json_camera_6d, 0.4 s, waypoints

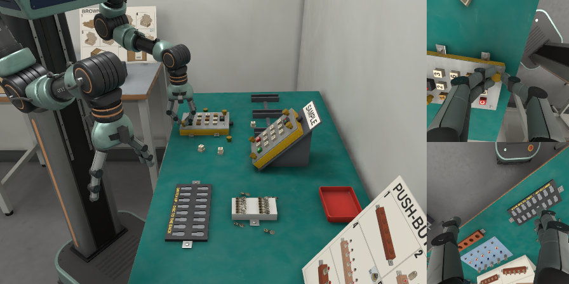R -199 73 791, 4 84 54, 61 -45 66, 126, tips 0 -75 146, 12 74 147, -12 74 147. L -109 -77 1295, 4 84 54, -100 7 -3, 8, tips 0 13 145, 12 -11 147, -12 -13 146. Base. Camera 679, -4 -84 -54
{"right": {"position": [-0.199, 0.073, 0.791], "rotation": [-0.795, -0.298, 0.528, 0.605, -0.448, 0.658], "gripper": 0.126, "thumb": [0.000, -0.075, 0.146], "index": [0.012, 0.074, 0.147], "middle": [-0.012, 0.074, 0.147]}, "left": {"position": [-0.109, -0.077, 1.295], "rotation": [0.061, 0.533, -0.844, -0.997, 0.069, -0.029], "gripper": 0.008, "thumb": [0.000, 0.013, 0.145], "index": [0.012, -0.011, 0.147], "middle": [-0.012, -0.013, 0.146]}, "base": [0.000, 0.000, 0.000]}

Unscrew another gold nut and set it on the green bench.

{"right": {"position": [-0.199, 0.073, 0.791], "rotation": [-0.795, -0.298, 0.529, 0.605, -0.448, 0.658], "gripper": 0.126, "thumb": [0.000, -0.075, 0.146], "index": [0.012, 0.074, 0.147], "middle": [-0.012, 0.074, 0.147]}, "left": {"position": [-0.108, -0.076, 1.293], "rotation": [0.828, 0.271, -0.490, -0.559, 0.465, -0.687], "gripper": 0.000, "thumb": [0.000, 0.007, 0.143], "index": [0.012, -0.006, 0.145], "middle": [-0.012, -0.007, 0.144]}, "base": [0.000, 0.000, 0.000]}
